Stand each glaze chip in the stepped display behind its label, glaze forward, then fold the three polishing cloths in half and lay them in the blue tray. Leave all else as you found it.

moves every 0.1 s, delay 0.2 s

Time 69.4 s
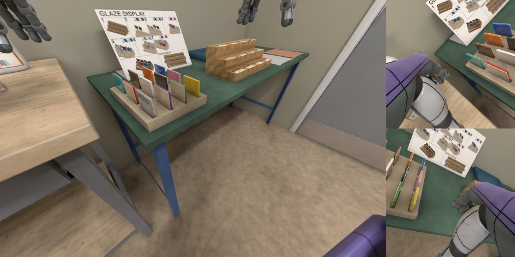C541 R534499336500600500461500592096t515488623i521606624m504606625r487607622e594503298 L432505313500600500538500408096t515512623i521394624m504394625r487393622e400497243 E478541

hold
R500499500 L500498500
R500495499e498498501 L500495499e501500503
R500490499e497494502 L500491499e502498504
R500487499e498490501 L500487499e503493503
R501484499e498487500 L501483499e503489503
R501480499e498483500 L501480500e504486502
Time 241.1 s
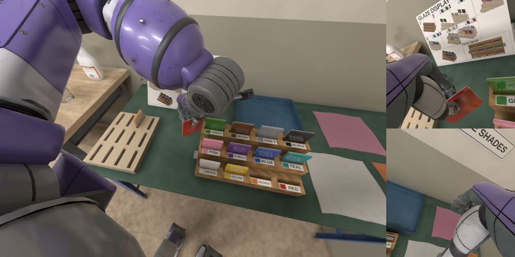C552 R614499294500600500546500589096t515488623i521606624m504606625r487607622e614506223 L502577320495600501538502407003t516464624i522445625m504447625r487447621e448504325 E528552

L543501479500515498500t499481493m500507497r501502499e541499496
L542500479500515498500e538498494
L542501480500514499500
L542505481500512499500
L542510483500511499500
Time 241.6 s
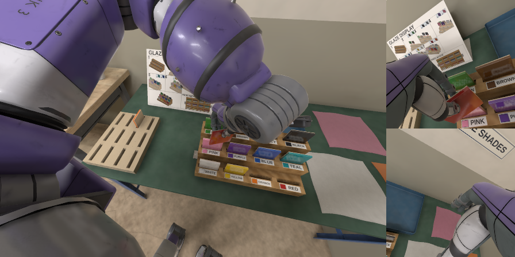C552 R614499294500600500546500589096t515488623i521606624m504606625r487607622e614505223 L525577309497600502510502401003t515464624i522446625m504447625r488447621e471502324 E528552

L541513484500510499500
L541514484500509498500
L542514484500509498500
L541514484500509499500
L541516485500509499500e527531488
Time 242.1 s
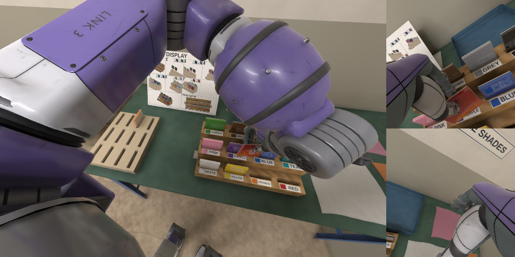C552 R614499294500600500546500589096t515488623i521606624m504606625r487607622e614505223 L549584299499600502490502400003t515464624i522446625m504447625r488447621e491508318 E528552

L541517487500507499500e523543490
L541519488500506499500e521548487
L540519488500505499500e520546483
L537518489500505499500e518539481
L534517490500505499500i498512495m501508496r500501500e516534479
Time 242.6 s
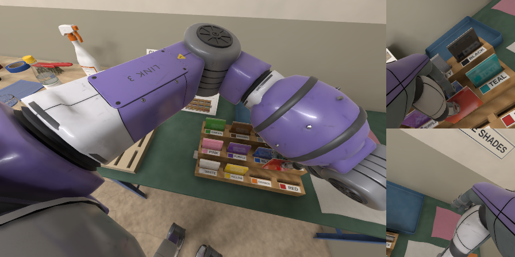C552 R614499294500600500546500589096t515488623i521606624m504606625r487607622e614506223 L572593291499600502476502403003t515464624i522446625m504447625r488447621e506526311 E528552

L528514493500504499500e512527481
L522514494500503499500e509523483
L513515497e504521488
L506512499e500518493
L501508500e499512497
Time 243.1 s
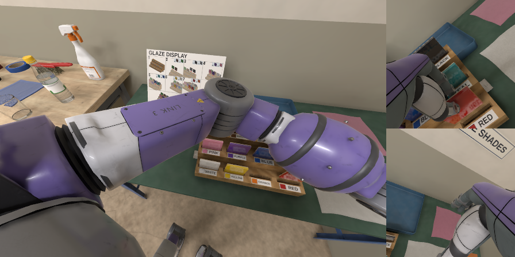C552 R614499294500600500546500589096t515488623i521606624m504606625r487607622e614506223 L588602286500600501469501405003t515464624i520446625m504447625r488447621e514544299 E528552

hold
hold
hold
hold
L500501500
L501503500499499501500e499507497
